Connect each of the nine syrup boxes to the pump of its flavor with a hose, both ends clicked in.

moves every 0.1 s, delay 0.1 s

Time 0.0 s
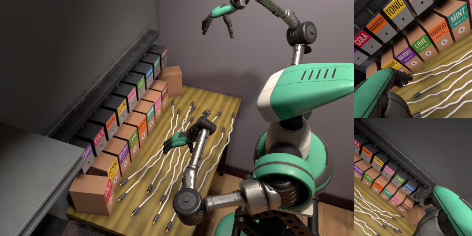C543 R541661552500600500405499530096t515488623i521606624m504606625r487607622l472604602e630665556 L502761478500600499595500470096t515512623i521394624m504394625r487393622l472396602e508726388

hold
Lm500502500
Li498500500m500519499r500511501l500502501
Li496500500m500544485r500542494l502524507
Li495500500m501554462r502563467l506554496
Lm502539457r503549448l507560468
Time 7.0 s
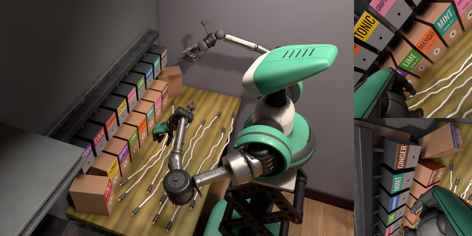C543 R505721606422496438466586538016t515525625i515568626m506543574r490540566l479539559e630720597 L483767496498599487588496452016t515475625i515432626m506457574r490460566l478461560e500725405

R494521505482510500500 L494502493499501501500
R495520504482509500500 L494502493499501501500
R495520504482509500500 L495503494498502501500
R496521503482510499500 L494504494498502501500
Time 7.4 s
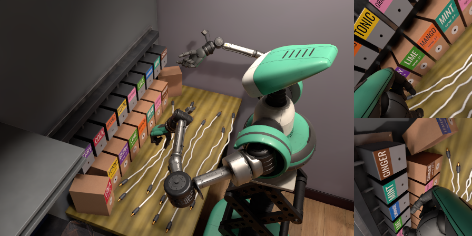C543 R502729609414482452469593520016t515525625i515568626m506543574r490540566l479539559e630726596 L480768493496599485587496450016t515475625i515432626m506457574r490460566l478461560e501724403

R496520503482510499500 L494504493498501502500
R496520502482510498500 L494503493499501502500e501496494
R496519503482510498500 L494503493499501502500
R497519502482509498500 L493503493498502502500
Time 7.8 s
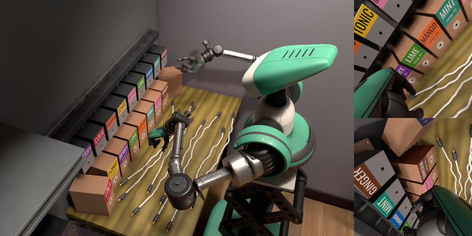C543 R500737611408473470472596500016t515525625i515568626m506543574r490540566l479539559e631730594 L478770490494598482586496449016t515475625i515432626m506457574r490460566l478461560e501724401

R498519502482509498500 L493503492
R498519502482509498500 L493503493498502502500
R498518501483510498500 L493504492498501502500
R498517500483510498500 L493505492498501502500
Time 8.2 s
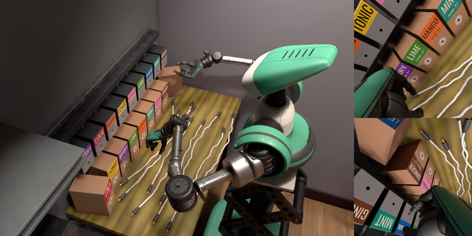C543 R499745613405471489473594479016t515525625i515568626m506543574r490540566l479539559e631732594 L475771487491598480585497447016t515475625i515432626m506457574r490460566l478461560e502723398

R499517500482509498500 L493505492498501502500
R499517500482509498500 L493505492497502502500
R500517500482510498500 L492505492497502502500
R500516499482510499500 L492505491498501502500
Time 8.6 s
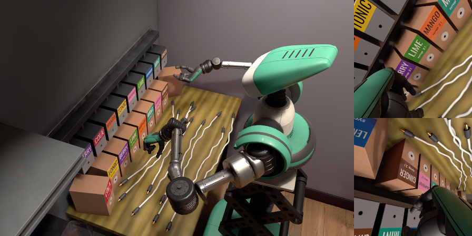C543 R498752614404473509472587460016t515525625i515568626m506543574r490540566l479539559e631733593 L472773484488597477584497445016t515475625i515432626m506457574r490460566l478461560e503723396

R500516499482510499500 L492505491498501503500
R500514500482510499500 L492505491497501503500
R501514500483510499500 L491506492497501503500
R502514499483510500500 L491506491497501503500
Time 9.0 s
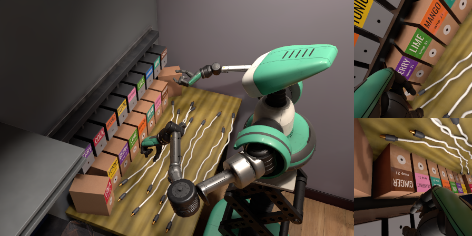C543 R498758614407479529466575444016t515525625i515568626m506543574r490540566l479539559e631732593 L468775480484595474583498444016t515475625i515432626m506457574r490460566l478461560e504724394

R502514499483510500500 L491507491497501503500
R502513499483510500500 L490506491496501503500
R501513499483511501500 L490507491496501503500
R501512499483512502500 L490507491496501504500
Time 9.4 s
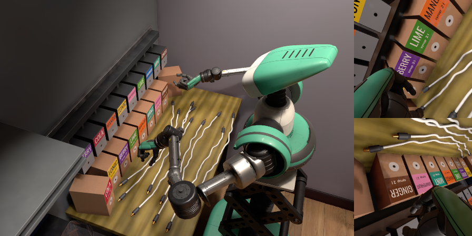C543 R499765615412489546457560433016t515525625i515568626m506543574r490540566l479539559e631731594 L464778477480593470582499443016t515475625i515432626m506457574r490460566l478461560e505724393

R502512498483512502500 L490508491496501504500
R502512497484512502500 L490508490496501503500
R501512497485512503500 L490508490496501503500
R501513496485513503500 L489508491496501504500
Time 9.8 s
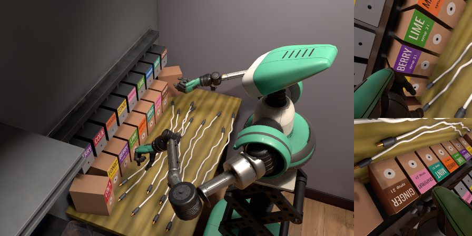C543 R500770615421499561444543429016t515525625i515568626m506543574r490540566l479539559e631732594 L460781473475590465581499442016t515475625i515432626m506457574r490460566l478461560e505725392

R501513495485513503500 L489509491495501504500
R500513495485514503500 L489509491495500504500e499499501
R500514494486514503500 L489509491495500504500
R499514493486515503500 L489508492496500504500
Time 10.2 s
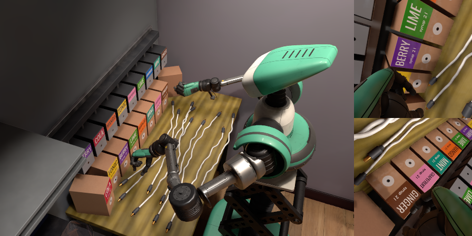C543 R501776614434510574430525433016t515525625i515568626m506543574r490540566l479539559e629735593 L455785469471586459581500441016t515475625i515432626m506457574r490460566l478461560e505725392

R499514492487515503500 L489509491495500504500
R498514492487515502500 L490509492495500504500
R498515492487515501500 L489509492495500504500
R498513492487516501500 L489508492495500503500
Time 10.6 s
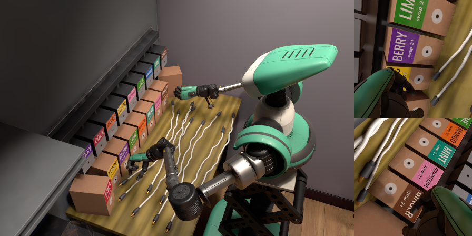C543 R501782611449523583416510446016t515525625i515568626m506543574r490540566l479539559e626743590 L451788465466582453581500441016t515475625i515432626m506457574r490460566l478461560e505726393

R498513491488516500500 L489509492495500503500
R497512491488516500500 L490508493496500504500
R497511491488516499500 L491508493496499504500
R497510490488516499500 L491507493496499503500
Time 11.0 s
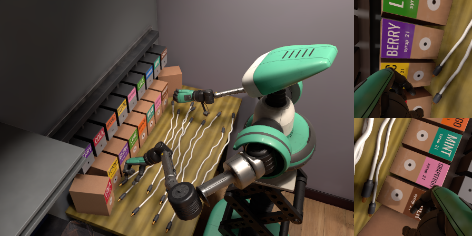C543 R501788608468538587406502465016t515525625i515568626m506543574r490540566l479539559e621752585 L446792462462577448581500441016t515475625i515432626m506457574r490460566l478461560e505728394

R497509490488516499500 L491507493496499503500
R497509491488517499500 L491507494496500503500
R497508492488517499500 L492507494496500503500
R498507492489516499500 L492505494496499503500
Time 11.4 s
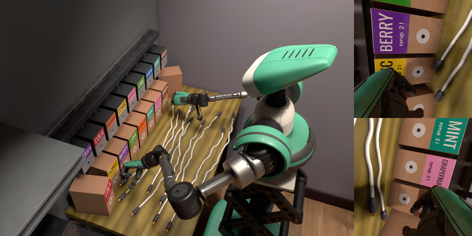C543 R500793604489553584401499487016t515525625i515568626m506543574r490540566l479539559e613761579 L442794459460572443582500442016t515475625i515432626m506457574r490460566l478461560e505729396

R499505492490515500500 L493504495497499502500
R500504493492514500500 L494503496497499502500
R500503495494511500500 L496503497
R500501497 L498502498499500501500
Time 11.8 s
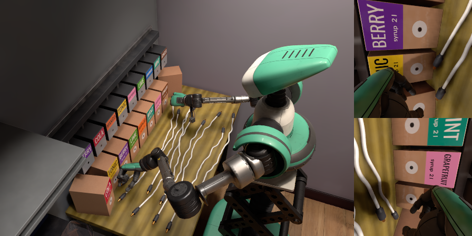C543 R501796601506565576400499509016t515525625i515568626m506543574r490540566l479539559e606766573 L439796456458568439582500443016t515475625i515432626m506457574r490460566l478461560e504730397

R500500499499502500500
hold
hold
hold
R501509503 L499509500500501500500
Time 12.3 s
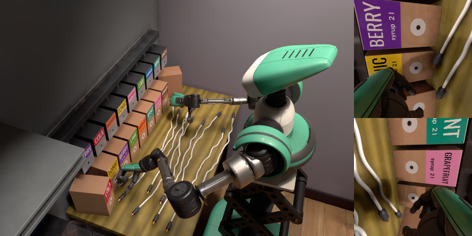C543 R501797600511567574401500515016t515525625i515568626m506543574r490540566l479539559e604767571 L439797456458567439582500443016t515475625i515432626m506457574r490460566l478461560e504730397

R501520505 L498519501e499505507
R502531506 L499529501500501500500e499509510
R501533505 L499531502500501500500
R501531503 L500529500500501500500
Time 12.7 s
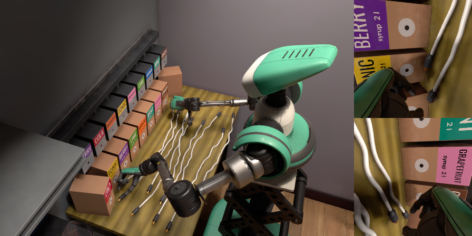C543 R501805602511567574401500515016t515525625i515568626m506543574r490540566l479539559e604768570 L438805456457567439582500442016t515475625i515432626m506457574r490460566l478461560e504732400

R500523500 L500521501
R501513500 L500511500
hold
hold
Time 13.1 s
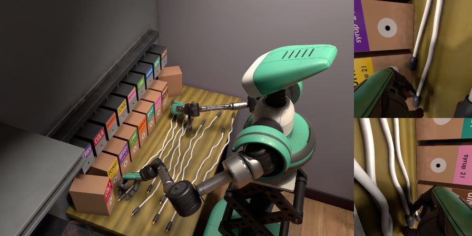C543 R501814603510567574401500514016t515525625i515568626m506543574r490540566l479539559e604770568 L438813456457567439581500442016t515475625i515432626m506457574r490460566l478461560e505737403

hold
R499501499t500504500i500497500 L498502499t500496500i500504500
R499502499t500506500i500495500 L497504499t500494500i500506500
R499502499500499500500t500506500i500495500 L498504499t500494500i500507500
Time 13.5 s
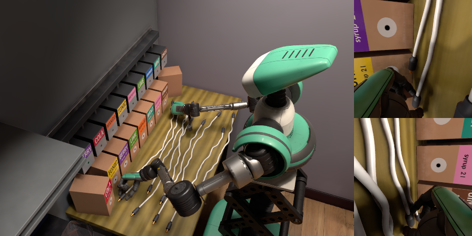C543 R501814602510567574401500514013t515527625i515567626m506543574r490540566l479539559e604770568 L437813456457567439581500442013t516473625i515433626m506457574r490460566l478461560e505737403

Rt501505500i501494500 Lt500495500i500507500
Rt501505500i501493500 Lt500495500i501508500
Rt501505500i501492500 Lt500495500
Rt500506500i501492499 Lt501491497i502512496r500500499
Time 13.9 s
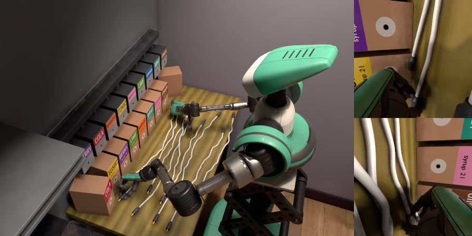C543 R501814602510567574401499514006t515532625i515563627m506543574r490540566l479539559e604770568 L437813456456567440581500442006t515468625i515439627m506457574r490460566l478461560e505737403

Rt501509497i502488496r500500499 Lt503477491i505526489m500500497r500500497l501500498
Rt503523490i505474488m500500497r500500497l500500498 Lt504469486i507533483
R501500500499500499500t504531485i506467483 L501500499m500500497r500500497l501500497
R501491500499500498500t505533484i507465482m500500497r500500497l501500497 L501490500t504467484i507534481m500500497r500500497
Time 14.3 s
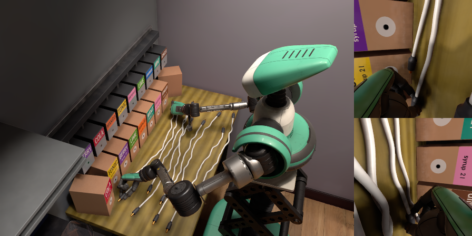C543 R501814602510567574401499513003t515534624i515561626m506544573r490540564l479539558e604770568 L437813456456567440581500442003t515466624i515441626m506456572r490460564l479461558e505737403

R500480501499499497500t505538479i508461477m500500497r500500497 L502479500499501499500t504466483i507535480m500500497r500500497l501500498
R499474502500496494500t505536481i507463479m500500497l501501498 L504473502498502498500t504469486i506532484m500500497r500500497l501500498
R500476503499493490500t504529487i505469485m500500497r500500497l500500498 L509476503498503497500t503477491i504524489m500500497r500500497l500500498
R500478504499491486500t503520492i504476490m500500497l500500498 L512478505497505496500t503484494i502518493m500500497l500500498e498486492
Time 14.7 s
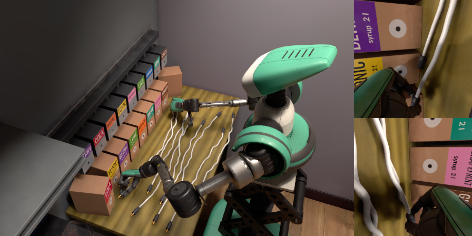C543 R501807603511567574401506510002t514535624i516560626m506544569r490540561l479540555e604768571 L438806457457567439580498440003t514467624i517441626m507456568r490460560l479461555e505734400

R499479504499490484500i503477490m500500497r500500497l500500498 L513479506496506495500i502517493m500500497r500499497l500500498e498485493
R498481503500490483500t503520493i504478492m500500497l500501498 L513481506496506495500m500500497l500499498
R498482503500490484500t503519493i504479492m500500497r499501498l500501498 L513482506496506495500t503481494i504519493
R498483502501489484500 L513484507496507496500t503480493i504520492m500499498r499499499l500499499
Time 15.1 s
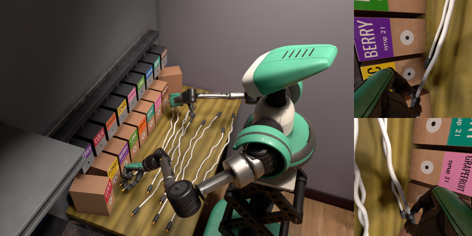C543 R501798604516564575404527497003t515534624i518560626m506544565r491540558l479540553e600763576 L443798459456567440575490434004t515467624i516441626m507456564r490460557l479460552e504729397

R498483501501488484500m500501498r500501499l500501499 L513483509496508496500r499498499l500499499
R497482499502488484500r500501499l500501499 L513484509496508496500i500521491
R496481498502488485500t502521492i502477490 L512484509495508496500
R494481496503488485500t503519493i502479491r500501499 L511485511495509496500
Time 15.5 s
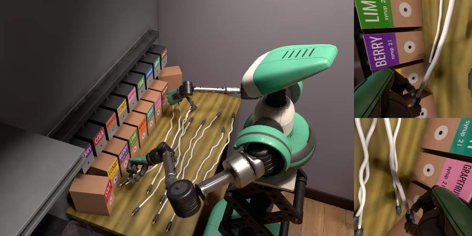C543 R500791604517558579414548483003t515534624i517561626m506545563r490542557l478541551e594758579 L448791463453566441566482427004t514467624i517441626m507455563r490458556l478459551e504726396

R494480496504487486500i503479492r500501499 L511486512495510496500
R493479494505487487500t502519493 L511486514496511496500
R492478492505486487500 L510486515496512496500
R490478489505486488500 L509487517495512497500
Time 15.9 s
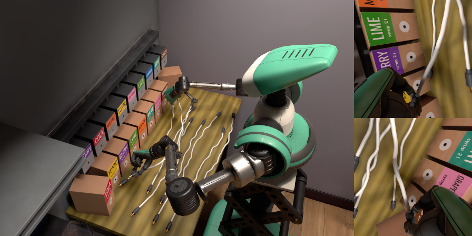C543 R497783603513550585429565472003t517534624i515561626m506545563r490542556l478542551e588754581 L453786468448564444554474420004t515467624i516441626m507455563r490458556l478459551e503723396

R489477488505485489500 L507489518495513497500e495491507
R488477486505484490500 L506493519495513497500e495492509
R487477485505484491500 L504495521495514498500t504478492i504523490r500499500l500499500e495494510
R486477483506483492500 L504498522495515498500t504480493i504521492
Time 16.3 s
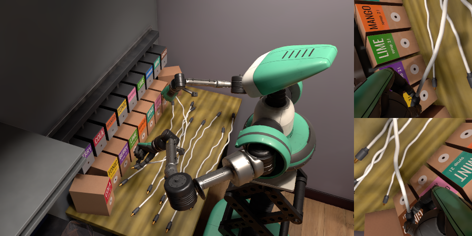C543 R492774598501543590447577464003t517534624i515561626m506545563r490542556l478542551e581750581 L455782476441563450537466414004t515467624i516441626m507455563r490458556l478459551e501720398

R486478482506483493500 L503501524494516498500
R484477480506482494500 L502504525494516498500i499522491
R484477477505482495500 L501507527493516498500
R483477473505483496500t500519493 L502510529493517499500t505477491i503525488
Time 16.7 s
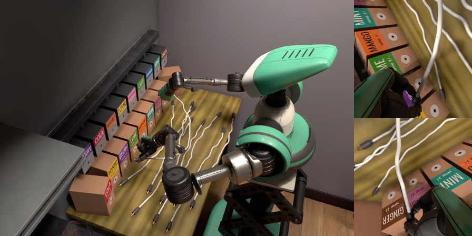C543 R485764590482536592464585460003t517534624i515561626m506545563r490542556l478542551e575746580 L456783486432561458517458411004t516467624i517440626m507455563r490457556l478458551e499719404

R483476469505484497500 L505512530492518499500t504472488i505529486
R484476466504486497500 L508513530492518500500t504468486i507532484
R485477463503487498500 L511513530492518500500t504465483i508535481e496500527
R486477460502490499500 L513513530492518501500t504461480i508538478
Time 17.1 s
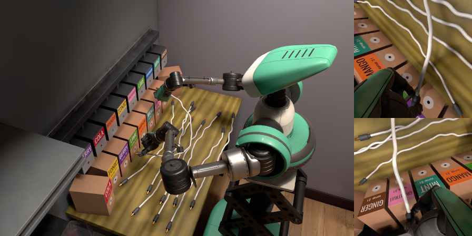C543 R477755577464531588477588459003t516535624i515561626m506545563r490542556l478542551e569743578 L457787499424557469495447415004t517467624i516441626m507455563r490457556l478458551e497720413

R485477459502492499500 L514513530491517502500t503465483i507535481
R483478461501493499500 L512513529491516502500t504462480i509538477
R481482466501494500500 L507511528492514502500t503463481i508538478
R479489478 L498509523495510501500t502470487i506532484r500499499l500500499
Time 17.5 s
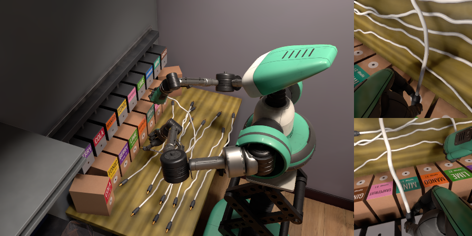C543 R471746561454530584483590459003t516535624i515561626m506545563r490542556l478542551e559739571 L462793511417552481478437426003t518466624i516441626m507455563r490457556l478458551e496721425

R480495489500498500500 L492507517497506501500t501477491i505525489m500499499
R487499497 L492504509t501478492i505524490
R495500499 Lt500482494i504520492
Ll501500500
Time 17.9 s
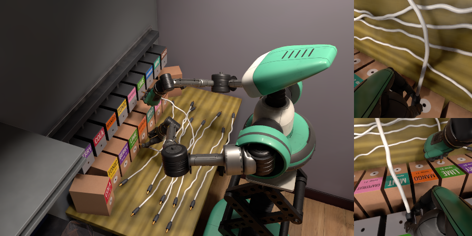C543 R464744557452530583484590459003t516535624i515561626m506545563r490542556l478542551e553736566 L459795517415550485473433430004t517467624i515441626m507454562r490456555l477458550e497722433

Rt500518493i504478491 Lm500501501
Lt501480493i502521491
hold
hold
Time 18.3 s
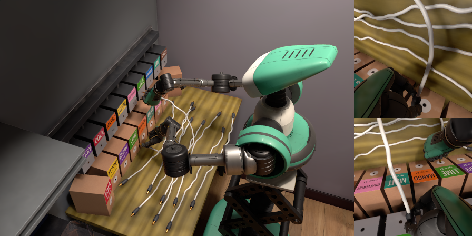C543 R464744557452529583484590459003t515534624i515560626m506545563r490542556l478542551e553736566 L459795517415550485473434430004t516467624i518441626m507455563r490456555l478458550e497722433

hold
hold
hold
R500499500
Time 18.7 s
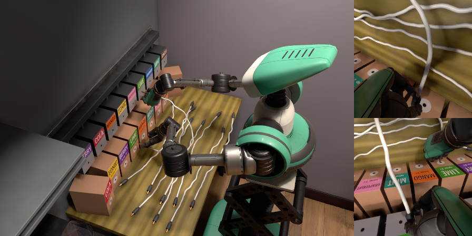C543 R464744557452529583484590459003t515534624i515560626m506545563r490542556l478542551e553736566 L459795517415550485473434430004t516467624i518441626m507455563r490456555l478458550e497722432

R500501502 L499501499
R500506511500501500500 L495507495
R501512520 L491514491
R501513520500502500500 L491516492
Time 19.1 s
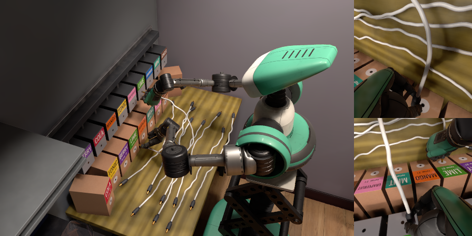C543 R464746559453529583484590459003t515534624i515560626m506545563r490542556l478542551e554736566 L458797516415550485473434430004t516467624i518441626m507455563r490456555l478458550e497723432

R500511514 L493514495
R498507508 L495509498
R497504506 L495505499t503480493
R496502503 L496502501
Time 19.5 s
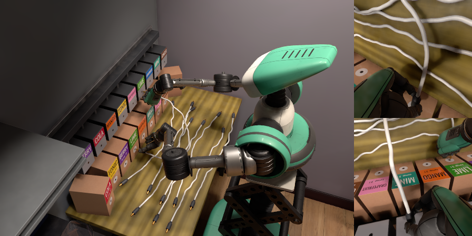C543 R463750565454529584483590459003t515534624i515560626m506545563r490542556l478542551e556738569 L455802514415550485473434430004t516467624i518441626m507455563r490456555l478458550e498726431

R496502502 L496502502
R496502501 L496502503
R496502502500500499500 L496502503
R496499502 L496500502
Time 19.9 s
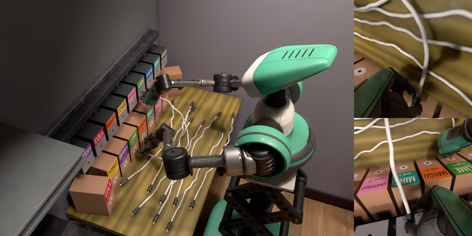C543 R462751566454529584483590459003t515534624i515560626m506545563r490542556l478542551e556738568 L453803515415550485473434430004t516467624i518441626m507455563r490456555l478458550e498726432

R495497501499500498500t500522492i504477490 L496498502500500499500
R495498501499500497500t500519494i504479492 L496498502499500499500
R496498501499500497500t500521492i501477490 L495498502499500499500
R497501501499500498500t501526490i499474488 Lt503476491i502525489
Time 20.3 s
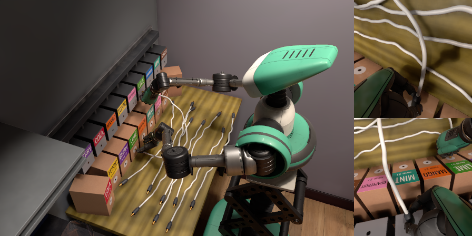C543 R460750566455531584486590459003t515534624i521559626m506545563r490542556l478542551e554736567 L452803516415551485473434431004t517467624i518441626m507455563r490456555l478458550e498726434

R498501501t503530487i499471486 Lt503472488i503528486
Rt505534484i498469483 L497499500t503468485i504532483
Rt507538481i504464479 Lt504465482i506535480
R497500501t508541478i508461476 Lt505461479i508540476
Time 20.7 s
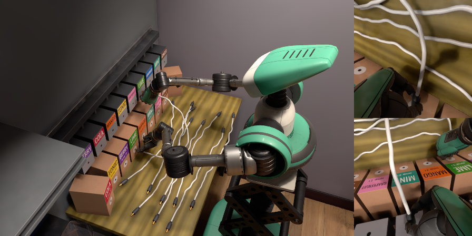C543 R460750566455532583487590458003t514534624i516559626m506545563r490542556l478542551e554736566 L452803516416551485472434431003t518466624i516441626m507455563r490456555l478458550e498726434

Lt504461479
Li509540475
Rt507539479i508461477 Li509541475
hold
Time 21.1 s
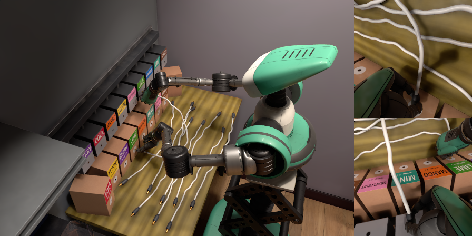C543 R460750567455533583487590458002t514535624i516559626m506545563r490542556l478542551e553736566 L452803516416551485472434431002t518465623i516440626m507455563r490456555l478458550e498726434

Rt507538480i508462478
Lt502463480
Rt507537481i507463479
hold
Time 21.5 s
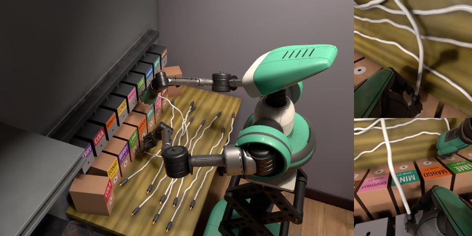C543 R460750567455533583487590458002t514535624i516559626m506545563r490542556l478542551e553736566 L452803516416552485472434431002t518465623i516440626m507455563r490456555l478458550e498726434

hold
Rt507536482i507464480
hold
hold
R497499501 L494498500
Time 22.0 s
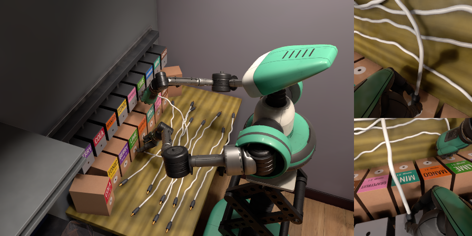C543 R460750566455533583487590458003t514534624i516559626m506545563r490542556l478542551e553736566 L452803516416551485472434431002t518465623i516440626m507455563r490456555l478458550e498726434

R495498503498500500500 L490497500500499500500e500495503
R493498504495500501500t507535482i507465480 L487497500
R491497505491500503500 L486497500501500500500
R491497506488500505500 L486497501505500499500t502464481i509543474
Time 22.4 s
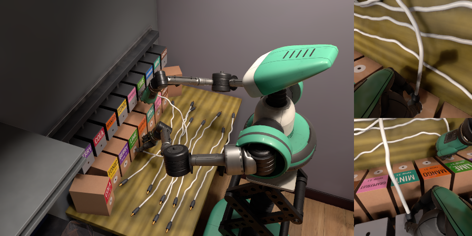C543 R459750567456535582487588455002t515535624i516559626m506545563r490542556l478542551e553735566 L451802516416552484472434431002t517464623i516440626m507455563r490456555l478458550e498725435

R490497507486500506500t506536481i507463478 L484497501509500497500
R490498507485500507500t506537480i508460476 L484497501512499496500
R491498508485500508500t504538479i508459475 L484497500514499495500
R494499506487500507500 L483497500515499495500t503463479i509542474
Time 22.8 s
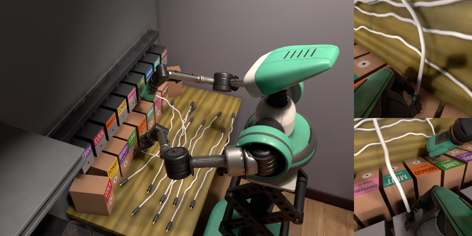C543 R458750567453547575481578440002t517536623i517561626m506545563r490542556l478542551e555736568 L449802516419557490469442424002t518464623i516439626m507455563r490456555l478458550e498726431

R494499505491500505500 L483497500516500495500
R495500503495500503500 L485498500514500496500
R498500501 L488498500511499498500
R499501500499500501500 L492498500507499499500
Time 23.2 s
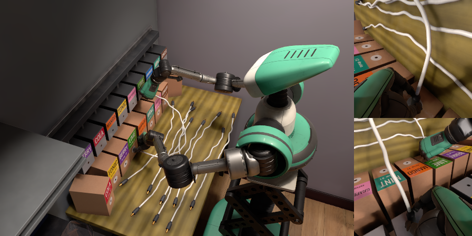C543 R458749568450553568477568430001t515537623i516561626m506545563r490542556l478542551e557739569 L447802516424564502465461415002t518464623i516439626m507455563r490456555l478458550e498728424

L496499500
L498499500
hold
hold
